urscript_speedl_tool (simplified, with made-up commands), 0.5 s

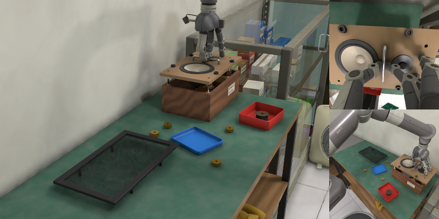R 158 497 1601, -2 100 -4, 48 5 87, 0, tips 0 -14 175, 30 99 175, 0 8 177, -30 95 176. Base. Camera 683, 0 41 91, 100 1 0

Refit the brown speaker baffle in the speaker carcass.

speedl(in_tool([0.000, 0.000, 0.016, 0.00, 0.00, 0.00]), a=5)
rq_move(255)
set_thumb([0.000, 0.000, 0.000])
set_index([0.000, 0.000, 0.000])
set_middle([0.000, 0.000, 0.000])
set_ring([0.000, 0.000, 0.000])
set_base([0.000, 0.000, 0.000])
